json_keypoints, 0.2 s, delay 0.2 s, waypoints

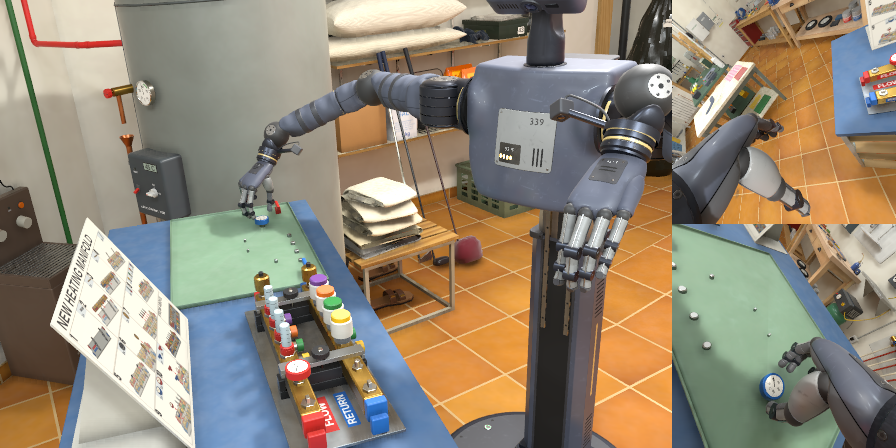R 209 -761 52, 0 0 -100, 100 2 0, 52, tips 15 14 125, 23 80 125, 6 81 125, -10 40 66, -21 39 59. L 500 300 307, 0 0 -100, -100 0 0, 96, tips 15 12 123, 21 -106 124, 4 -106 125, -13 -107 122, -28 -104 102. Base. Camera 1231 609 682, -64 -67 -38, -70 71 -8
{"right": {"points": [209.5, -761.2, 172.1, 173.4, -761.6, 52.2, 245.1, -760.5, 52.0], "thumb": [14.9, 13.5, 124.7], "index": [23.5, 79.8, 125.1], "middle": [6.0, 80.6, 125.3], "ring": [-9.6, 39.9, 66.1], "little": [-20.9, 39.2, 59.4]}, "left": {"points": [499.8, 300.0, 427.1, 441.9, 300.0, 307.1, 557.9, 300.1, 307.1], "thumb": [15.1, 12.0, 123.1], "index": [21.1, -105.7, 124.2], "middle": [4.0, -106.2, 125.3], "ring": [-12.5, -106.9, 121.5], "little": [-28.1, -104.4, 102.2]}, "base": [0.0, 0.0, 0.000]}

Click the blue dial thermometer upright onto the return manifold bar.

{"right": {"points": [210.2, -761.5, 158.6, 173.8, -761.9, 38.7, 245.9, -760.7, 38.5], "thumb": [14.9, 13.5, 123.8], "middle": [5.9, 81.3, 125.1], "ring": [-9.7, 39.9, 66.1], "little": [-21.3, 39.2, 58.8]}, "left": {"points": [499.8, 299.5, 427.2, 441.8, 299.5, 307.2, 557.8, 299.6, 307.2]}, "base": [-0.1, 0.0, 0.000]}
